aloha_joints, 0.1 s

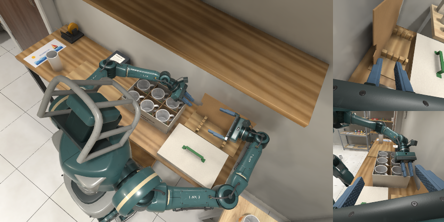R joints 81 45 -76 57 -23 92 -105, 533 -200 288, -22 95 -24, 91 28 30, 110. L joints 74 30 -83 80 -77 34 -31, 600 -4 147, 34 -77 -54, -91 -41 2, 26. Torso joints 383. Base. Camera -29 -318 1149, 41 31 -86, 73 -67 11
[1.287, 0.528, -1.441, 1.388, -1.338, 0.588, -0.548, 0.24, 1.413, 0.789, -1.327, 1.000, -0.405, 1.614, -1.840, 1.00, 0.383, 0.000, 0.000, 0.000]

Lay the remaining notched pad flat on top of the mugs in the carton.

[1.263, 0.460, -1.391, 1.266, -1.269, 0.656, -0.709, 0.40, 1.413, 0.789, -1.327, 1.001, -0.405, 1.612, -1.840, 1.00, 0.383, 0.000, 0.000, 0.000]
